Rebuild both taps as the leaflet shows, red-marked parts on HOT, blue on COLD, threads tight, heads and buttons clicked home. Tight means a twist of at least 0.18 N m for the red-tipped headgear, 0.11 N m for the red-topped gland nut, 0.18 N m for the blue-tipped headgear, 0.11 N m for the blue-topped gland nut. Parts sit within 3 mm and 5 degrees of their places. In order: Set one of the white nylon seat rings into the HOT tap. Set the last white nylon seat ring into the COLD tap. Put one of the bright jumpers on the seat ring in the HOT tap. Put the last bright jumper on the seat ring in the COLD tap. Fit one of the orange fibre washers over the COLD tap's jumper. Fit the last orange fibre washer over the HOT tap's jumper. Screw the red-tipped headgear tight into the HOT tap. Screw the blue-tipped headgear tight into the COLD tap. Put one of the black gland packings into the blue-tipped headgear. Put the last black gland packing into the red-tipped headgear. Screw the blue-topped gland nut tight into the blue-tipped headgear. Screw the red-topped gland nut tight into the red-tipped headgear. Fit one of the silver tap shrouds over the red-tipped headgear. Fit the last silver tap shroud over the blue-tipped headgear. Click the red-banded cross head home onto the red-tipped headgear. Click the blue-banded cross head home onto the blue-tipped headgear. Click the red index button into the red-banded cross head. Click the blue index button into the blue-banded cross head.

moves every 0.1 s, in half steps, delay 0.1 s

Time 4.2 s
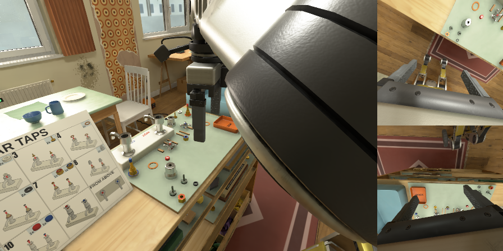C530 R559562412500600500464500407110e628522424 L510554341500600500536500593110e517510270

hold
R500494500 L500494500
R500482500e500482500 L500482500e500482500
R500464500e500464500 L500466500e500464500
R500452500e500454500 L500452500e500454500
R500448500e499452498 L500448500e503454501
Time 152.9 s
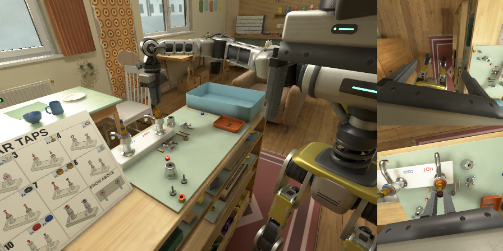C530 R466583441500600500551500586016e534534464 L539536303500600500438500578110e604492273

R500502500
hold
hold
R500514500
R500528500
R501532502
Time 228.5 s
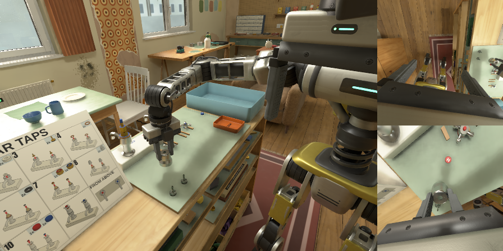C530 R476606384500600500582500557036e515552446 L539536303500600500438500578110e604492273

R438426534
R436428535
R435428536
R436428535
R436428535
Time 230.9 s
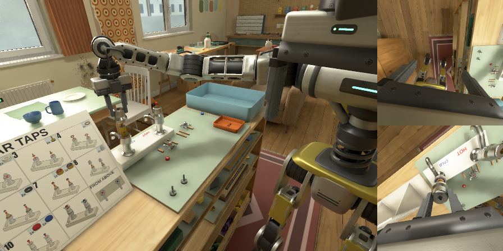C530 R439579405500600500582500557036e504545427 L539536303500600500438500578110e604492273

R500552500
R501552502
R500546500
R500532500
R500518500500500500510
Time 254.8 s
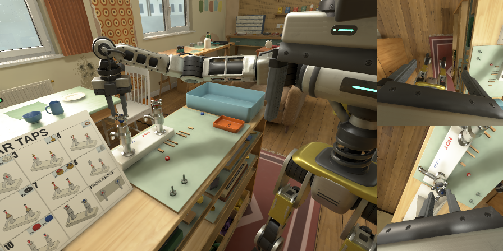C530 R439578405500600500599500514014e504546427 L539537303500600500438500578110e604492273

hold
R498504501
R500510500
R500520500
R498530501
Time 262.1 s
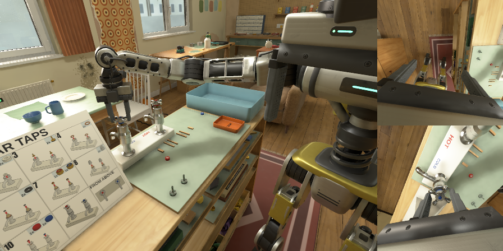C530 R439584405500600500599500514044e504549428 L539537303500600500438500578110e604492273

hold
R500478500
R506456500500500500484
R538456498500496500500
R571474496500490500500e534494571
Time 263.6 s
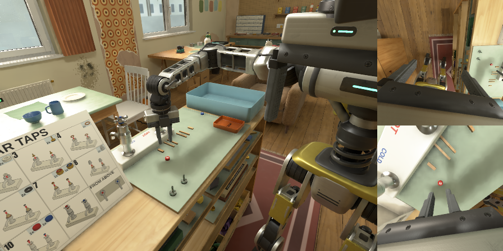C530 R476612403501600500595499531028e523542456 L539537303500600500438500578110e604492272

R500566500
R500540500
R500520500
R500510500
hold
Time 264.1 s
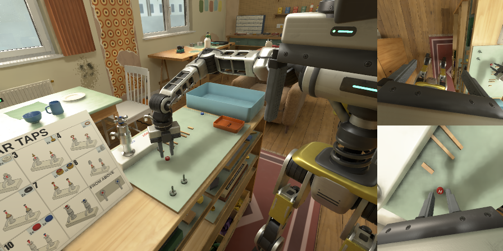C530 R476623403500600500595500531028e522545454 L539537303500600500438500578110e604492273

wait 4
R500498500
hold
hold
hold
R500514500
R500526500
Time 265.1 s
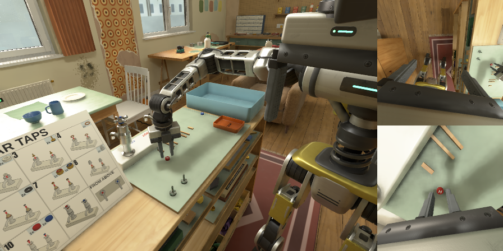C530 R476623403500600500595500531028e522545454 L539537303500600500438500578110e604492273

R500526500
R500514500
R502506499
hold
hold
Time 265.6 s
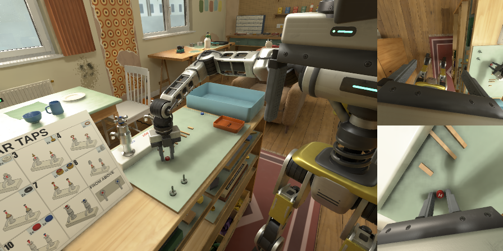C530 R476627403500600500595500531028e521547454 L539537303500600500438500578110e604492273

R500500500500500500472
hold
hold
hold
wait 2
R500480500
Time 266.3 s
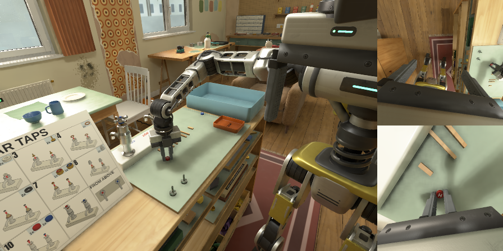C530 R476628403500600500595500531018e521547454 L539537303500600500438500578110e604492273

R500458500
R500432500
R498412501
R500402504500496500500
R498402511500490500500
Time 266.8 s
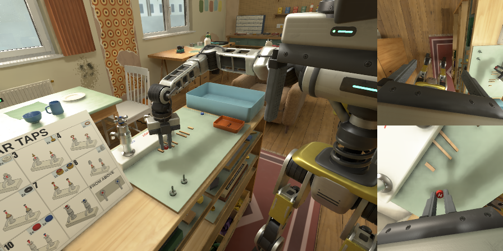C530 R476609404500600500595500532018e524540456 L539537302500600500438500578110e604492273

R493406526500478500500
R488412541500464500500
R484422560500448500500
R480434572500438500500
R477442580500430500500
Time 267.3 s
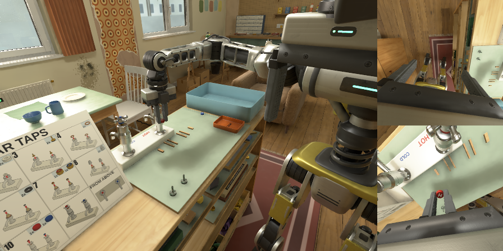C530 R473586416500600500576500565018e530533461 L539537303500600500438500578110e604492273

R477448584500426500500
R477452586502424499500e514492508
R477458584503426501500e508500505
R480476570501436502500
R487494554500452500500
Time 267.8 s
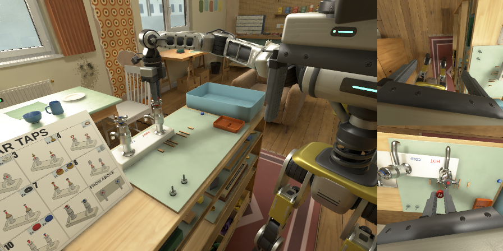C530 R467575436500600500526500597018e533531463 L539537302500600500438500578110e604492273

R493508531502472499500
R495514510
R497512499
hold
hold
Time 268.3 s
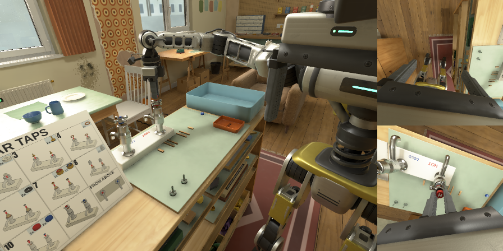C530 R465577442500600500509500600018e534530463 L539537303500600500438500578110e604492273

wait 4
R502510499
R504520499
R502524499
R500524500
R500524500
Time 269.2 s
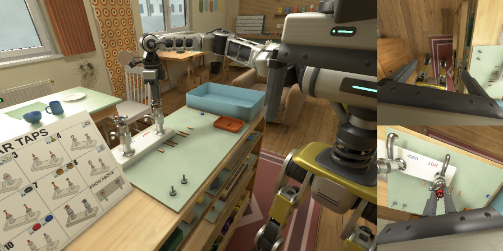C530 R466580441499600500509500600018e535530464 L539537302500600500438500578110e604492273

R500528500499500498500
R500530500
hold
hold
hold
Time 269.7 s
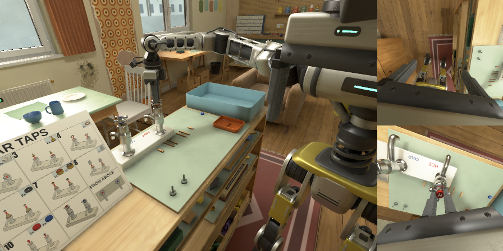C530 R466580441498600499510501600018e535529464 L539537302500600500438500578110e604492273

R500516500
R500506500
R500500500
R500496500
hold
hold
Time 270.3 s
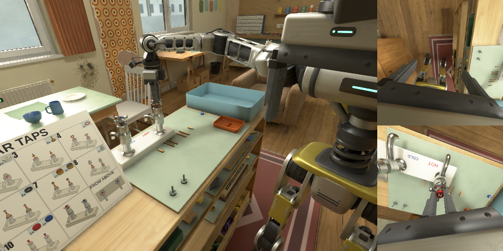C530 R466580441500600500509500600018e534530463 L539537303500600500438500578110e604492273

R500496500500500500510
hold
hold
hold
hold
hold
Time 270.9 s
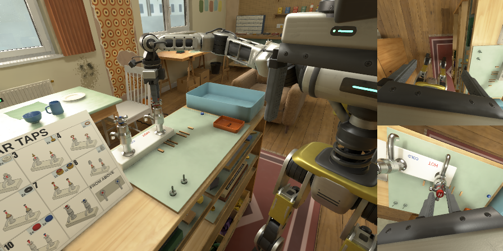C530 R466579441500600500509500600028e534530463 L539537303500600500438500578110e604492273

hold
R503478503
R510462509500496500500
R530478533499482498500
R553508559500470496500
R563534570500464496500e568468525
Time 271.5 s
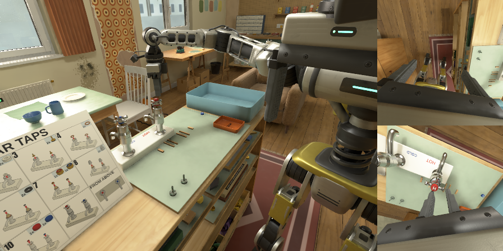C530 R472576448502600500497500600028e541525466 L539537302500600500438500578110e604492273

R566548571500464496500e567480524
R563556570500464496500e561488519
R563556570500464496500
R563556570500464496500
R563556570503464497500
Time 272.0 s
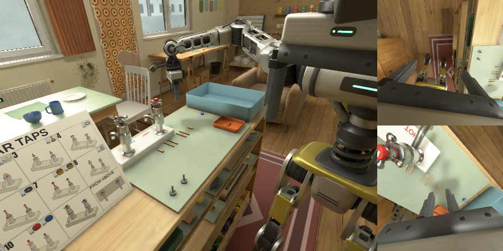C530 R487588465505600501468500595028e554522471 L539537303500600500438500578110e604492272

R561556571503464497500
R563554570503464497500e541506508
R562554573503464497500e541512508
R561556571503464497500e534512506
R561556571503464497500e532512505
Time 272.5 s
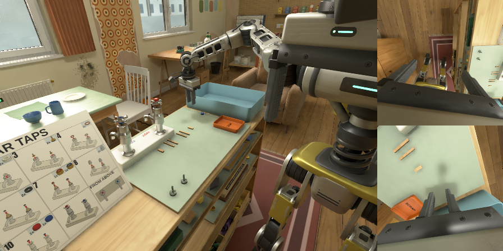C530 R504604485506600505438500579028e566522473 L539537302500600500438500578110e604492272

R561556569503464497500e528520506
R553558561503470497500
R542556548503476497500
R524544529502484499500
R509532512
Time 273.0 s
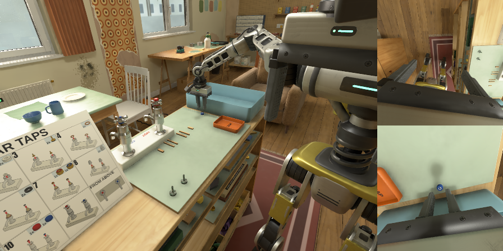C530 R518620501507599509419500558028e572528474 L539537303500600500438500578110e604492272

R503518501
R499510498
hold
hold
hold
R499510498
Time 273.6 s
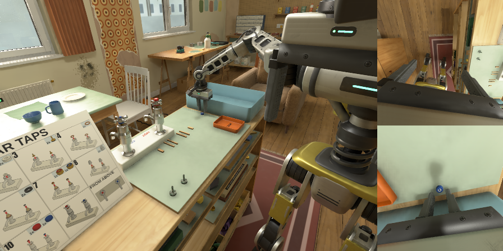C530 R518623501507599510419500558028e572529475 L539537303500600500438500578110e604492272

R499520496
R497520499
R498514501
R500510500
R499506498
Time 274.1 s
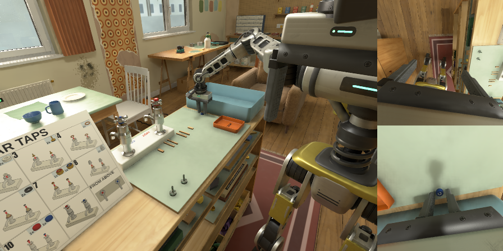C530 R518626501507599510419500558028e570531475 L539537303500600500438500578110e604492272

R500504500
hold
R500500500
R500500500500500500472
hold
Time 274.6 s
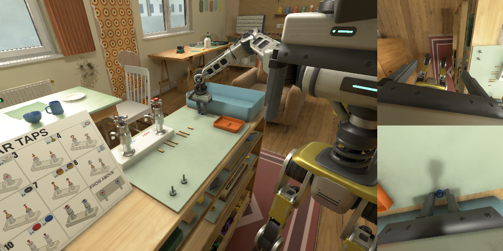C530 R518627501507599510419500558028e570531475 L539537303500600500438500578110e604492272

R500500500
hold
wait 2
R500478500e511496500
R500452500
R502424499
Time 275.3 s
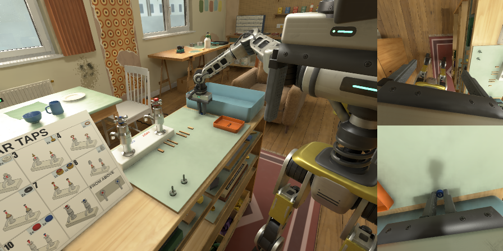C530 R518626501507599510419500558017e570531475 L539537303500600500438500578110e604492272

R501406497
R495396493e524458491
R488396485e515462490
R472408466499502498500e498466490
R455424449499506498500
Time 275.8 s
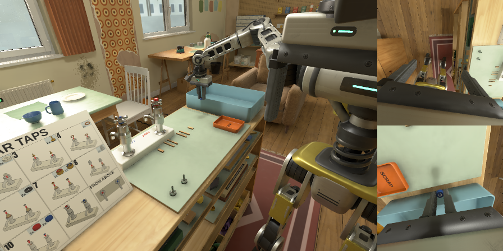C530 R516599498507599510419500558017e577518472 L539537303500600500438500578110e604492273

R442444432500506500500
R435460424500506500500
R433468421500506500500
R432472419500508500500e443502496
R432472419500508500500
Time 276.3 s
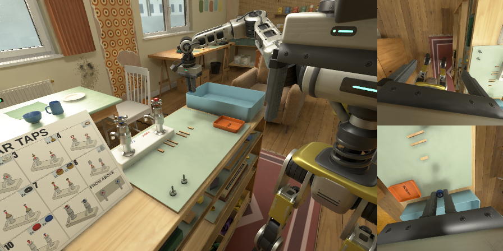C530 R500585479508599510422500563017e564515470 L539537303500600500438500578110e604492273

R433472421500506500500
R433472421498506501500
R431472421498506501500
R431472421500508500500
R431472421500508500500e421540479
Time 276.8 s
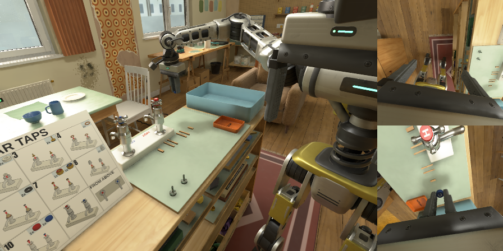C530 R482577457508599509427500568017e545518466 L539537303500600500438500578110e604492273

R432470419500506500500e417558474
R436472424501506502500
R457482448
R477492474500502500500
R487494488
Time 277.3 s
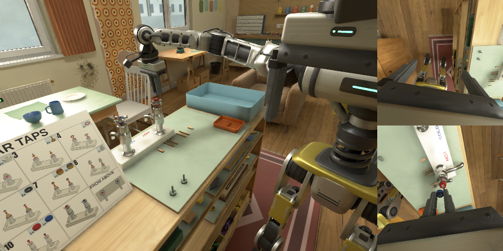C530 R467571439509599509430500572017e528533459 L539537302500600500438500578110e604492273

R489492487e484512487
R488494485501502502500e487500488
R489496487e490496491 Le500498500
R490498491e495484493
R490496491e500464494
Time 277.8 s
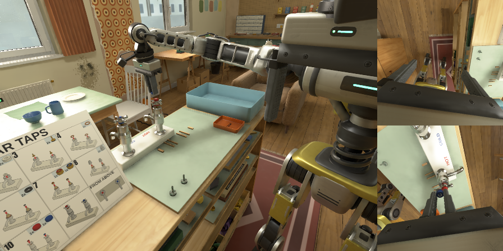C530 R464570436509599509431500573017e525533457 L539537302500600500438500578110e604492273

R488494485e498450488
R487494483500502500500
R488494485
R488494485498502501500
R474488471498502501500e483444462
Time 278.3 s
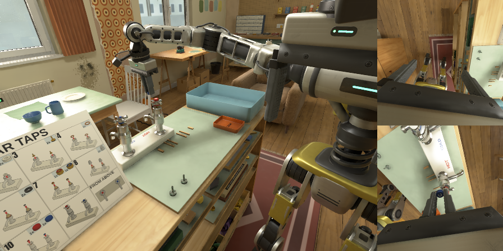C530 R461569433509599509432500573017e523523453 L539537302500600500438500578110e604492273

R457480450500504500500e468420429
R444474433500506500500e453434407
R437476426500506500500
R434488423500506500500
R436512424500506500500
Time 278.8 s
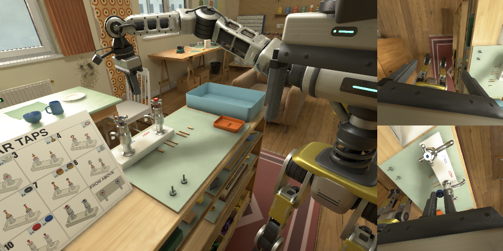C530 R448563417510599508435500576017e511509428 L539537303500600500438500578110e604492273

R448538437
R469558465499504503500
R488560492
R499544503500500500500
R501524502
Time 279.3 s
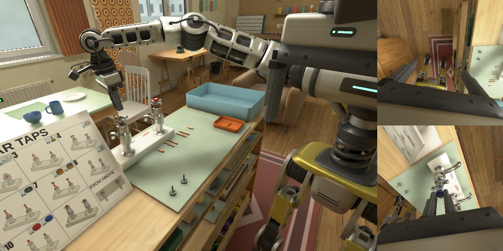C530 R439573406509599507438500578017e505516416 L539537302500600500438500578110e604492273

R500510500
hold
hold
hold
hold
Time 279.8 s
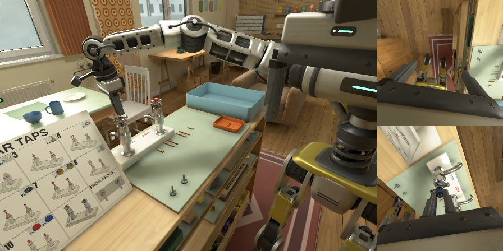C530 R439576406510599508437500578017e504517416 L539537303500600500438500578110e604492273

R500500500
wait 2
R499506498500496500500
R499514498500492500500
R499518498
R498518501
R500518500
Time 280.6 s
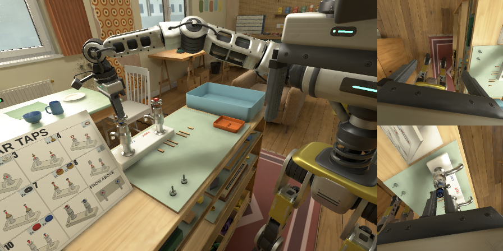C530 R439579406509599508435500576017e504518416 L539537303500600500438500578110e604492273

R501522502
R501526502
R501528504
hold
R501530504
hold
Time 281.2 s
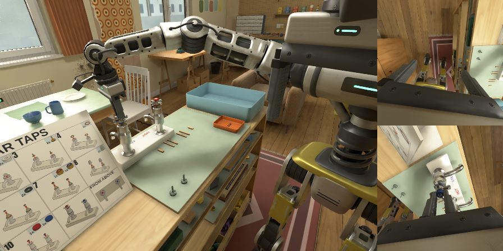C530 R439579405508599508435499576017e504518417 L539537302500600500438500578110e604492273

hold
R501516502
R501504502
R501498502
R501494502
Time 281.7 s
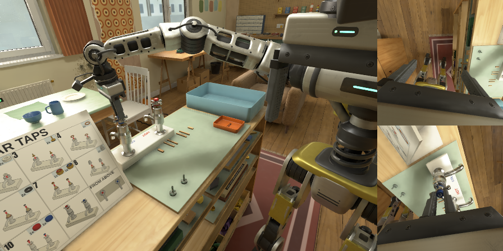C530 R439580406509599508435500576017e504518416 L539537302500600500438500578110e604492273

hold
hold
R500494500500500500510
hold
R502494499
hold
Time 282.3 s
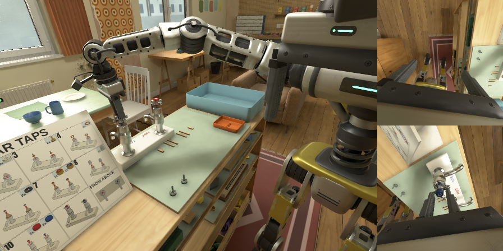C530 R439579406509599508435500576027e504518416 L539537303500600500438500578110e604492273

hold
hold
hold
R500480500
R504456500500500500540
R527438498499500503540
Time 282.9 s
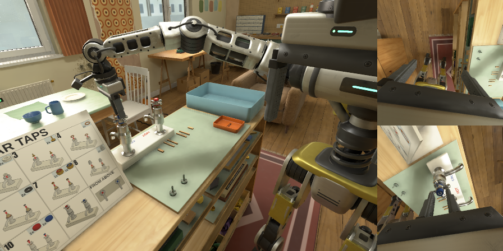C530 R439576406509599508435500576030e505516416 L539537303500600500438500578110e604492273

R555436498496500506540
R580444497494500507540e561458603
R593458496492500507525e565480608
R590468493492500507500e561498597
R581474493494500507500
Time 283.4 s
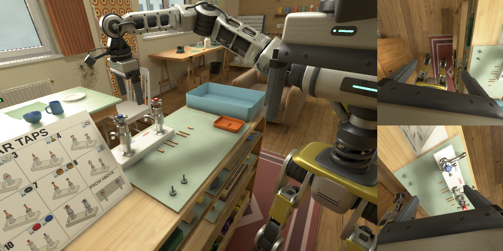C530 R455562405504600504435500576110e517507436 L539537303500600500438500578110e604492273

R560482494495500504500
R538492498
R517498500500500500500
hold
hold
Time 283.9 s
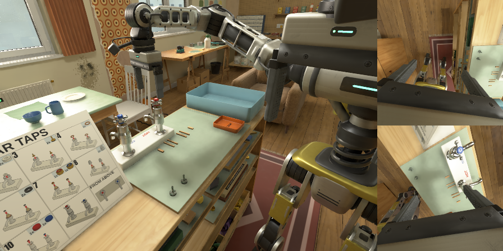C530 R468558404499600500434500575110e525510449 L539537303500600500438500578110e604492273

hold
hold
hold
hold
hold
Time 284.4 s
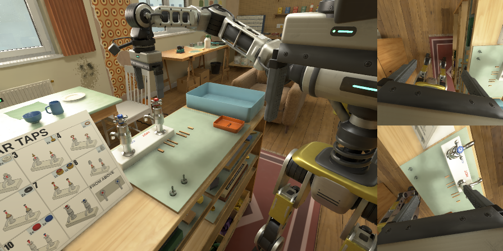C530 R468558404500600500434500576110e525509448 L539537303500600500438500578110e604492273

hold
hold
hold
hold
hold
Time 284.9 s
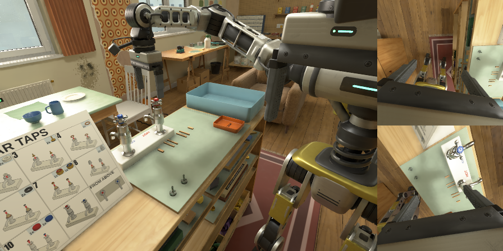C530 R468558404500600500434500576110e525509448 L539537303500600500438500578110e604492273

done
